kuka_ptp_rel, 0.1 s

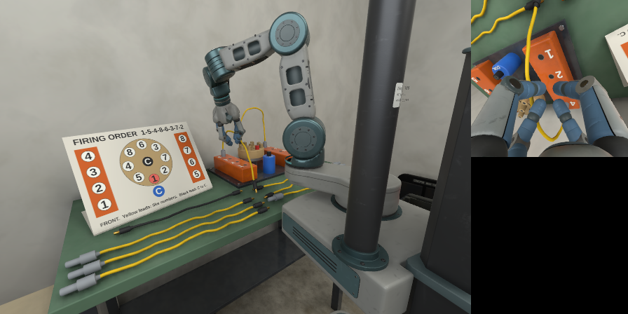R joints -28 -19 2 110 48 60 -31, 520 187 189, 25 -28 -93, 83 56 5, 22, tips 0 -21 158, 21 0 157, 0 21 158, -21 0 158. Torso joints 577. Base. Camera -284 476 355, 90 -33 -27, -36 -93 -5

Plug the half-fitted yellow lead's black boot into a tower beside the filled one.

PTP_REL {A1 3.21, A2 0.49, A3 -5.72, A4 4.17, A5 -9.79, A6 3.62, A7 0.12}
GRIP(22.2)
